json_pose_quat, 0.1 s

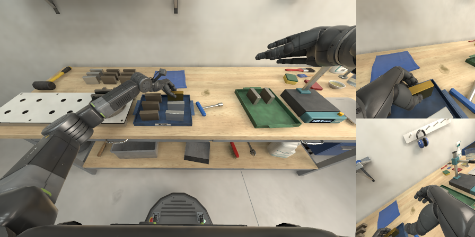R 438 -243 334, 60 62 -50, 71 -70 -1, 70, tips 15 4 124, 21 88 126, 4 90 125, -12 90 122, -28 95 107. L 641 24 32, 0 -61 -79, -100 6 -5, 16, tips 16 -30 124, 21 -62 126, 4 -60 126, -13 -59 122, -28 -58 110. Camera 88 -1 462, 65 1 -76, 1 -100 0
{"right": {"position": [0.438, -0.243, 0.334], "rotation": [0.197, -0.802, -0.330, -0.458], "gripper": 0.070, "thumb": [0.015, 0.004, 0.124], "index": [0.021, 0.088, 0.126], "middle": [0.004, 0.090, 0.125], "ring": [-0.012, 0.090, 0.122], "little": [-0.028, 0.095, 0.107]}, "left": {"position": [0.641, 0.024, 0.032], "rotation": [0.219, 0.642, -0.696, 0.237], "gripper": 0.016, "thumb": [0.016, -0.030, 0.124], "index": [0.021, -0.062, 0.126], "middle": [0.004, -0.060, 0.126], "ring": [-0.013, -0.059, 0.122], "little": [-0.028, -0.058, 0.110]}}

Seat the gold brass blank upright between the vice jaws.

{"right": {"position": [0.463, -0.231, 0.309], "rotation": [0.177, -0.819, -0.419, -0.350], "gripper": 0.049, "thumb": [0.015, 0.017, 0.124], "index": [0.021, 0.077, 0.126], "middle": [0.004, 0.078, 0.125], "ring": [-0.012, 0.078, 0.122], "little": [-0.028, 0.081, 0.109]}, "left": {"position": [0.640, 0.029, 0.078], "rotation": [0.218, 0.641, -0.696, 0.240], "gripper": 0.001, "thumb": [0.018, -0.059, 0.113], "index": [0.020, -0.045, 0.120], "middle": [0.005, -0.050, 0.122], "ring": [-0.012, -0.054, 0.121], "little": [-0.028, -0.056, 0.109]}}
